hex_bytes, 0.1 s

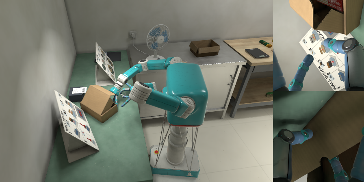R -251 1001 1192, -56 60 -57, -42 -80 -43, 31, tips 0 -22 123, 96 0 109, 0 22 123, -96 0 108. L -111 831 1059, -89 41 22, 45 88 16, 30, tips 0 21 123, 96 0 109, 0 -22 123, -96 0 109. Base. Camera 1045, -1 60 80, 100 2 0

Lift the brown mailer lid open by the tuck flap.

84E7E97E680078285DC40800800800800800800800800800800800800800800800800800800C48800800800800800800800800800800800800800800800
